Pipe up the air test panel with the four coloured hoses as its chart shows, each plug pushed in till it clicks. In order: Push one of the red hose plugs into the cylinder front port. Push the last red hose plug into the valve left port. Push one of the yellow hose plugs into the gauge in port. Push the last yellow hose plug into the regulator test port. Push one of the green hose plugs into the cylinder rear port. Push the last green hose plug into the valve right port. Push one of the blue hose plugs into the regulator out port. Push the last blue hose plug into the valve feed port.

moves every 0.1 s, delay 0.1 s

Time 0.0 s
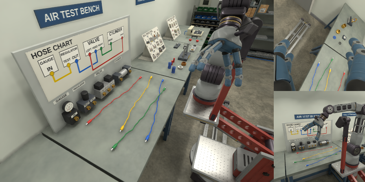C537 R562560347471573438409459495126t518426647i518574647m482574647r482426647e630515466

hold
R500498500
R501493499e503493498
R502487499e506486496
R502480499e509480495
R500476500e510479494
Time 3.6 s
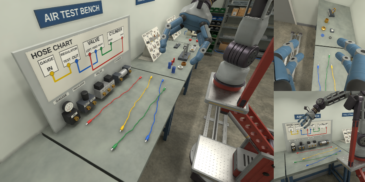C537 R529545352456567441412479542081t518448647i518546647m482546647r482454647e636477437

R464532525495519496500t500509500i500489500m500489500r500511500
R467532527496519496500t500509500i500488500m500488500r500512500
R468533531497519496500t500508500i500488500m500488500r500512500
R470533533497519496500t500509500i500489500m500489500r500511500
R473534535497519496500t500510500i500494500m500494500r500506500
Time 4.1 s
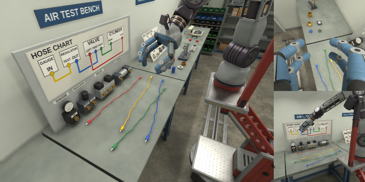C537 R511562366443567452430491570051t518461647i518529647m482529647r482471647e624478432

R475534536498519496500t500511500i500496500m500496500r500504500
R477534538499519496500t500511500
R480534540499519497500t500506500
R482534541498518497500t500502499i500497499m500497499r500503499
R485534542499518497500t500502500i500500499m500500499r500500499
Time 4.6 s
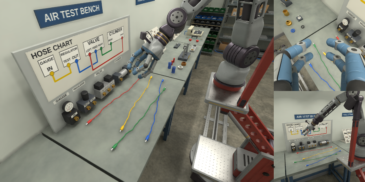C537 R498579386435570470457498590031t518476647i518523647m482523647r482477647e613481431

R487534543499519498500
R489534544499519498500i500501500m500501500r500499500
R491534545499519498500
R494533546499518499500
R497532546499518499500
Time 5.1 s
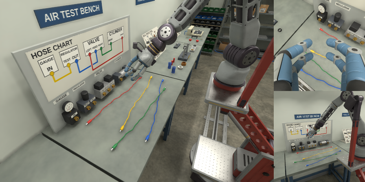C537 R491597410432573491489502599029t518477647i518523646m482523646r482477646e601485431

R499532547499518499500
R502532547500519499500
R505531547501519499500
R507530546501518499500
R510529546502518499500
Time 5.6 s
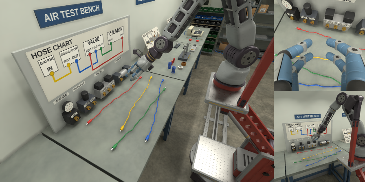C537 R491613435434574512522503598029t518477647i518523646m482523646r482477646e590491434

R512528547502518499500
R512525544502518499500
R511522540502519499500
R508519535501520499500
R504516532501520500500
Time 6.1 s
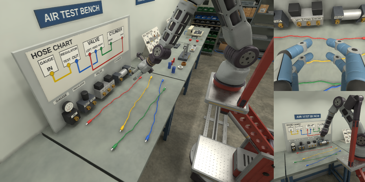C537 R497627458443574535552501585029t518477647i518523646m482523646r482477646e580497439

R502514530501520500500
R502514529501519500500
R502514529500519500500
R502514529500520500500
R502513529501520500500
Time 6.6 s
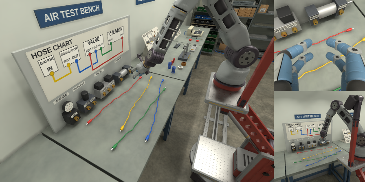C537 R499634475458574552579501562029t518477647i518523646m482523646r482477646e571504442

R502513529501520499500
R502513529501520500500
R502513529502519500500
R503512528503519500500
R503512528503520500500
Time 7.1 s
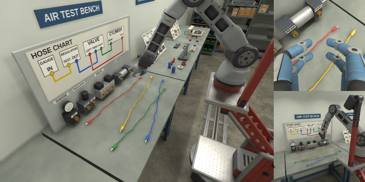C537 R501641491480573565595499530029t518477647i518523646m482523646r482477646e563513446

R503511527504519500500
R503511527504519499500
R504510527505519499500
R503510527505519499500
R504510526505519500500
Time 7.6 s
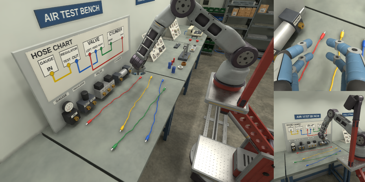C537 R503647505505569573600498495029t518477647i518523646m482523646r482477646e554525452

R503510527505519500500
R503509526506519499500
R503510527506519499500
R502511526505518499500
R501513526504516499500
